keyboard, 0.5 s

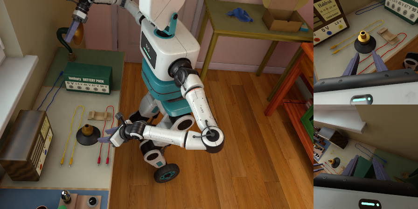R -409 804 1182, -39 72 -57, -39 43 82, 54. L -150 1004 694, -62 70 34, 48 0 88, 48. Base. Camera 1081, 8 73 68, 99 -11 0

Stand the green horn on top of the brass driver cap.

R> a36 r28 w106 i1 q10 j11
